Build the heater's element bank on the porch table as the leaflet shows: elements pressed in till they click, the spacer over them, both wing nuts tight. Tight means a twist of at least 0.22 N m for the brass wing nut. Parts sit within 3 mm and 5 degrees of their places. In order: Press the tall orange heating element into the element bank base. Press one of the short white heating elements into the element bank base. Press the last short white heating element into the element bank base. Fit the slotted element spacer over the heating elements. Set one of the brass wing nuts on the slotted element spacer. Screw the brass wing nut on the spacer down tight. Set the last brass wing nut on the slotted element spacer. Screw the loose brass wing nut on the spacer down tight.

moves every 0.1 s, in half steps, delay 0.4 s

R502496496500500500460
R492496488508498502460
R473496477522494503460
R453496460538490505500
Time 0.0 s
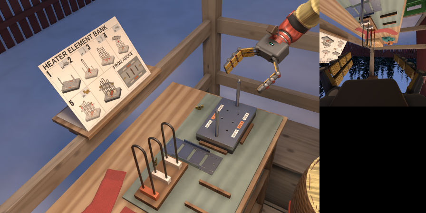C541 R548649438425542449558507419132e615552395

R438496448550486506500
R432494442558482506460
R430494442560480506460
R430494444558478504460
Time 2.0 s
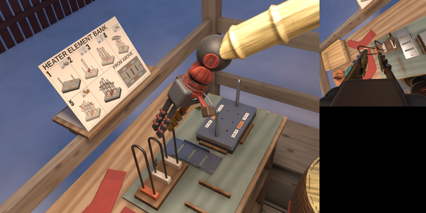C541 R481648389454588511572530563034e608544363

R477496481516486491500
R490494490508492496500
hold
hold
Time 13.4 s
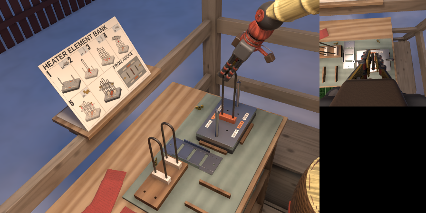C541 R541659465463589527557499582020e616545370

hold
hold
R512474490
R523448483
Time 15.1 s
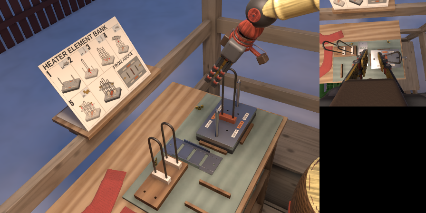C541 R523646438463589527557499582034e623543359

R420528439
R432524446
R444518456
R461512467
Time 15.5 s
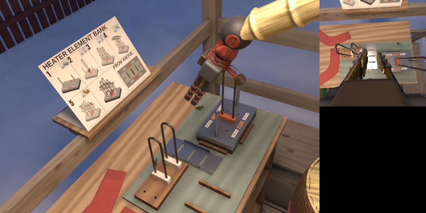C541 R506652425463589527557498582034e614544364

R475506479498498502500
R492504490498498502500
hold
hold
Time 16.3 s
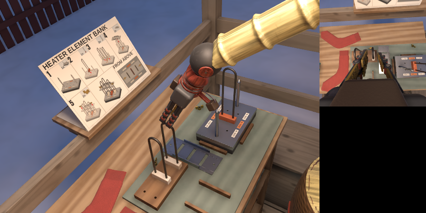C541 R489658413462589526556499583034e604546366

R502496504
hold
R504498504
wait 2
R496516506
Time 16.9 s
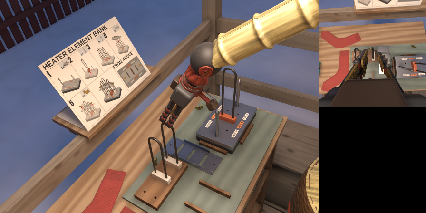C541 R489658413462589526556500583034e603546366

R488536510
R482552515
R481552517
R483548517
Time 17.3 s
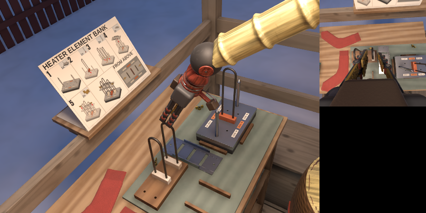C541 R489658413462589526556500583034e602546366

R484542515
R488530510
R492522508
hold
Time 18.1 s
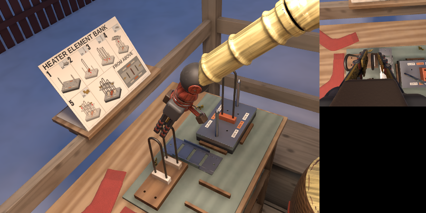C541 R482676418462589526556500583034e588551372

hold
hold
hold
hold
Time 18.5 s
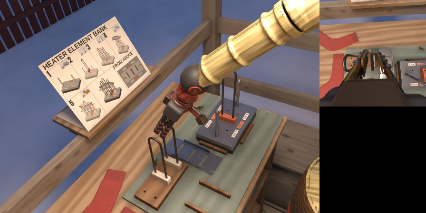C541 R482676418462589526556500583034e588551372

hold
hold
hold
hold
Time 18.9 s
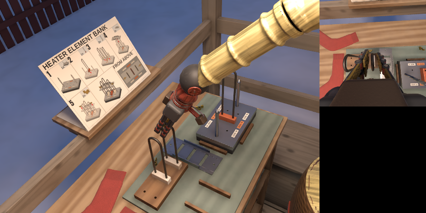C541 R482676418462589526556499583018e588551372

hold
hold
hold
R504472502
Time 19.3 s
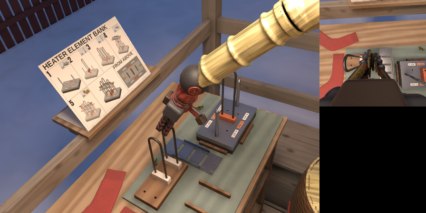C541 R482676418462589526556499583007e588551372

R504448504
R510430512
R521434525
R538444553
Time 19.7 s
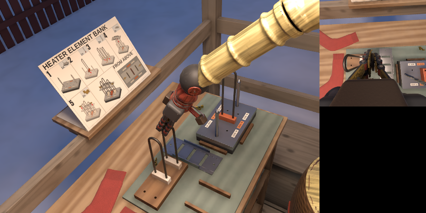C541 R482676418462589526556499583006e589551371

R553462578
R561478592
R563486594
R565490592
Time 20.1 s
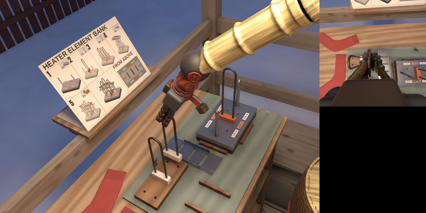C541 R484663421462589526556500583006e597548370

R565494590
R565496590
R565496590
R565498590
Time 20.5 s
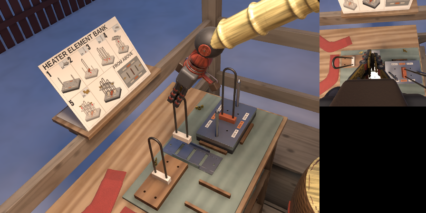C541 R496659440462589525555501583006e602546373

R565498590
R565498590
R565496588
R573498576
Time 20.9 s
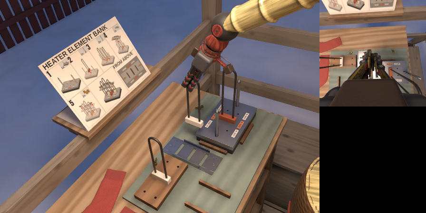C541 R510659458461589525555501583006e604547378

R580500561
R585500527
R584500497
R575500471
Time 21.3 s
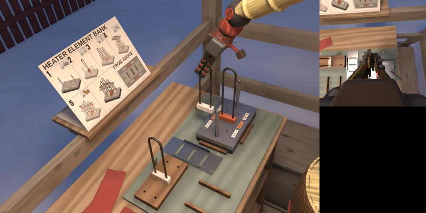C541 R523659477461589525555501583006e605548385

R563500464
R543500469
R527500479500500498500
R514500490
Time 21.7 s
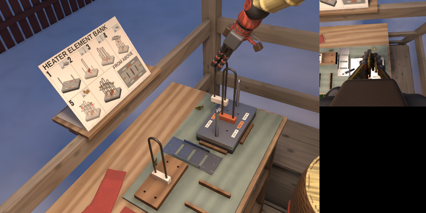C541 R540660482461589525556501583006e611547381

hold
hold
hold
hold
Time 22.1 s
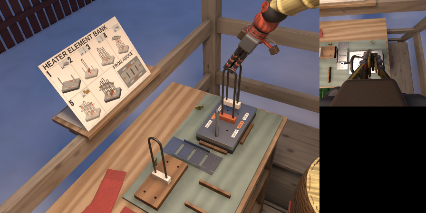C541 R548661477462589526556500583006e614547377

hold
hold
R502494494
R502494492
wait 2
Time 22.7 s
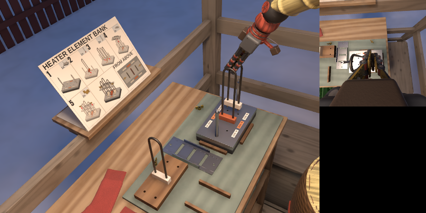C541 R548661477462589526556500583006e614547377

hold
R502508498
R502518496
R504522496500500498500
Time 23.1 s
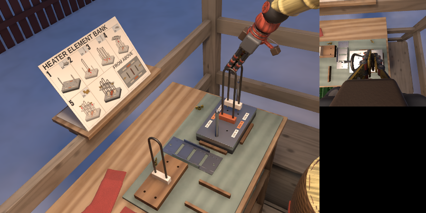C541 R548661476462589526556500583006e614546376

R504518496
R502514496
R502512496
R502510496500500500500
hold
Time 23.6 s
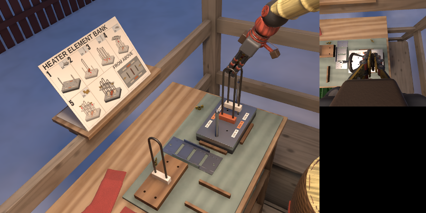C541 R549665476463589526556500583006e613547378

hold
R502496498
R502484496
R502476498
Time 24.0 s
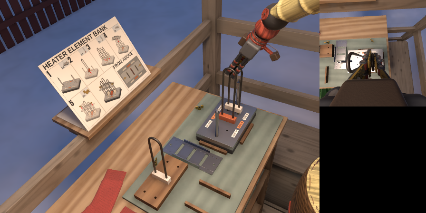C541 R549666476462589526556499583006e613548378

R502472498
R504482496
hold
hold
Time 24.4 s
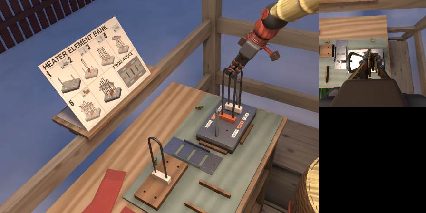C541 R548665476463589526556499583006e614547377

hold
hold
R502506500
R502518500502500502500
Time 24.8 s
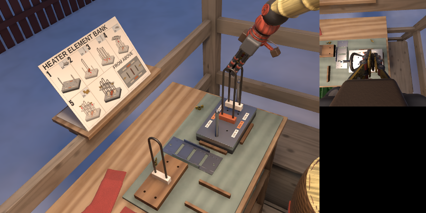C541 R549662476463589526556499583006e614547377

R500524500
R500518498
R502508498
hold
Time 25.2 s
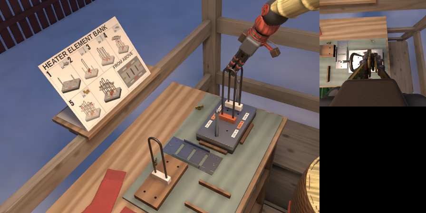C541 R549664476462589526556499583006e614547378

hold
hold
R502506496
R500516496
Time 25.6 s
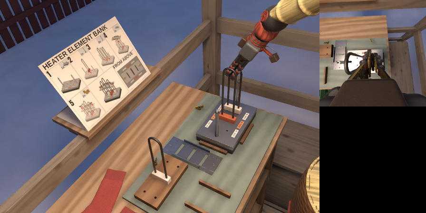C541 R549668476462589526556499583006e613548379

R500522498
R502520498
R504526496
R504528494
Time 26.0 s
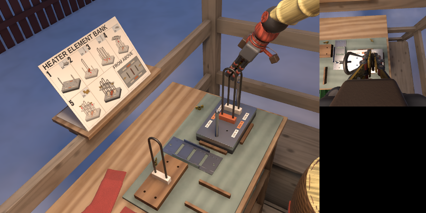C541 R548670476462588527556499583006e613548380

hold
hold
R504512496
R504500496
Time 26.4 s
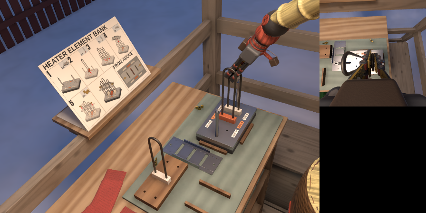C541 R548670476461587528556498583006e612549380

R504494496
R504490496
hold
hold
R502494496500500500527
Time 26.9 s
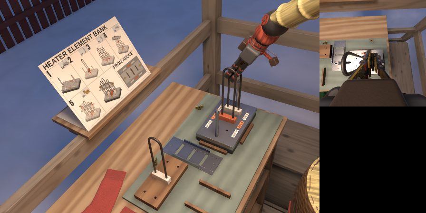C541 R548670476462588527556499583006e612549380

R502496496
hold
hold
hold
R500498498
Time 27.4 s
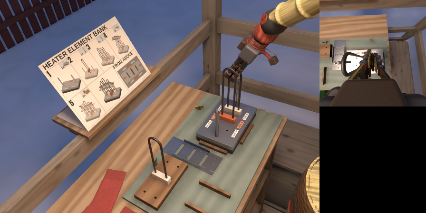C541 R548670476462589527556499583006e612549380

hold
hold
R502496498
hold
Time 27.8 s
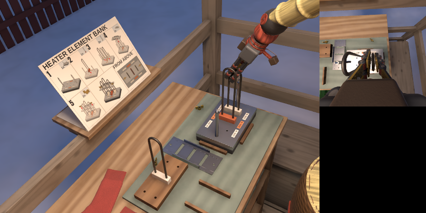C541 R548670476462589526556499583020e612549380

hold
R512474490
R523446483
R535418475
R541406467
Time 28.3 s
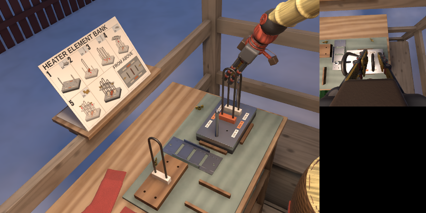C541 R548670476462589526556499583033e612549380

R543398467
R539398465
R520408453
R494422440
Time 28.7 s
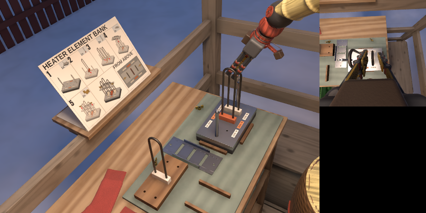C541 R553659473462588527556499583033e618545368

R458452429
R430484426
R413504425498498500500
R414510427
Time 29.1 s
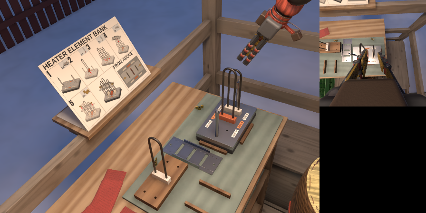C541 R559639465462588527556499583033e625543353

R416510427
R415514425
R415518425496500502500
R416520427
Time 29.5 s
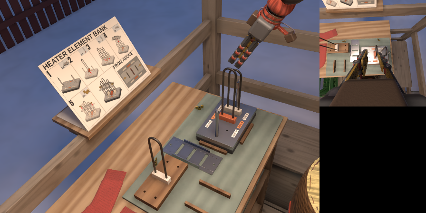C541 R544636450463589527556498583033e629543351

R416522427
R416524427
R416526427
R416528429
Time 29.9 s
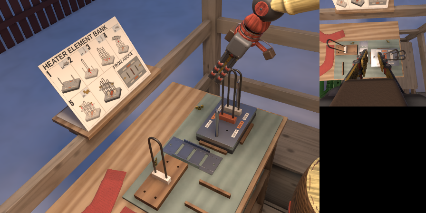C541 R526639435463589527556498583033e628543355

R418530429
R418532429
R420534431
R424534434496498502500
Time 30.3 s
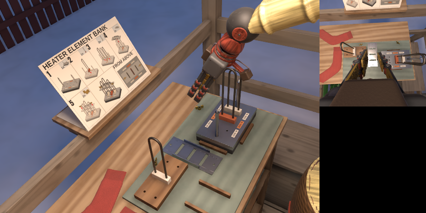C541 R508645421463589527556498583033e620543361

R434532442
R446526452
R463518465
R479510479
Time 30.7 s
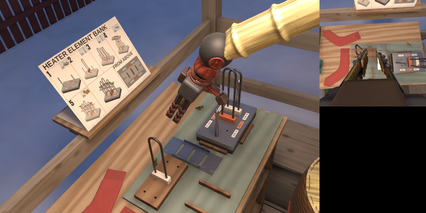C541 R491652406463589527556498583033e607545363

R492502490
R500500498
hold
hold
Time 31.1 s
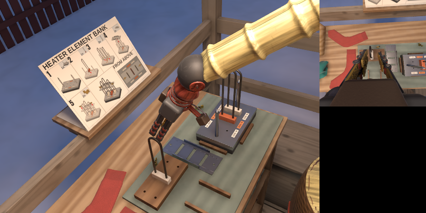C541 R480657397463589526556499583033e598547364

hold
hold
R502498506
hold
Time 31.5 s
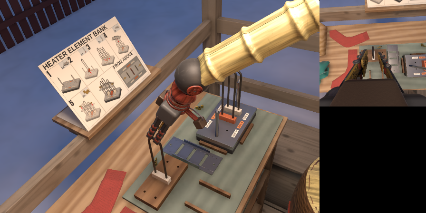C541 R479658397462589525556500583033e598547364

hold
R504496502
hold
hold
R496512506
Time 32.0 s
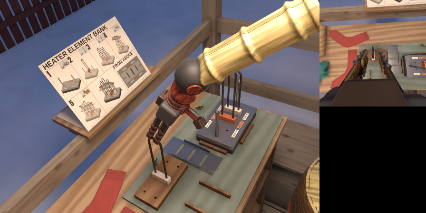C541 R479658397462589525556500583033e598547364

R488530512
R481546517
R477550519
R479548517
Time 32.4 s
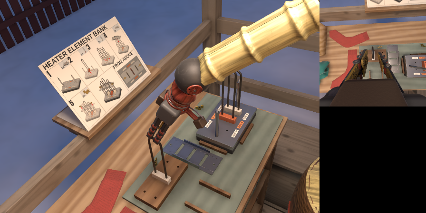C541 R479659397462589525555500583033e597548364

R482544515
R488534510
R492522508
R498510506
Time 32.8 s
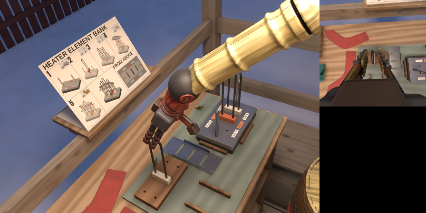C541 R474669401462589525556500583033e588551366

hold
hold
R504498502500500502466
hold
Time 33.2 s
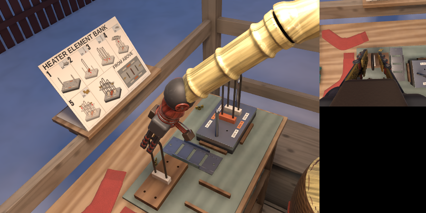C541 R471675402462589525555500583033e583554368

hold
R502496500
hold
hold
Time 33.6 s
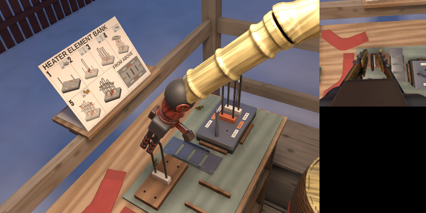C541 R471676403461589525555500583033e583554368

hold
hold
hold
hold
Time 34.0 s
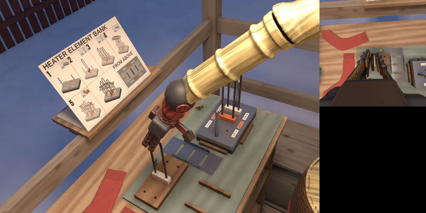C541 R471676402461589525555500583007e583554368

hold
hold
R504472500
R504448502
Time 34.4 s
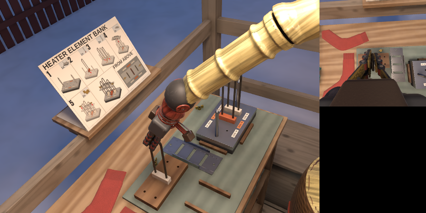C541 R471676403462589526555500583007e583554368

R510430512
R521434527
R536444553
R551460576
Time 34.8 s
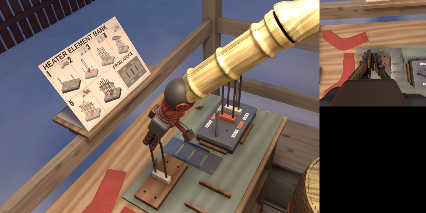C541 R471671402462589526555500583006e585552367

R563474588
R567484588
R567490586
R569496586
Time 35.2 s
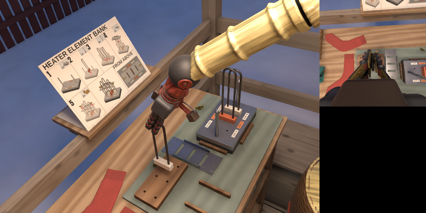C541 R478660412461589525555501583006e594548368

R571496586
R571496586
R571496586
R571498586
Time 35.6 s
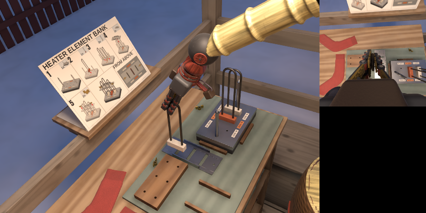C541 R491659430461589524555501583006e601547371

R573498582502502498500
R576498573
R584500549
R589502519e528492487
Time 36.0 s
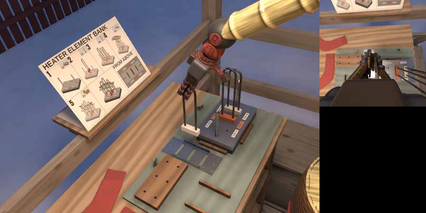C541 R506659448461589524555502583006e605546373

R580502491e531490475
R565500476e529492471
R545502472e521498475
R527500479e513498484
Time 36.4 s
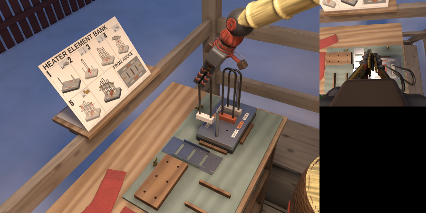C541 R522660459461589525555501583006e611546373

R514498490e504500494
Re498500500
R502496500
hold
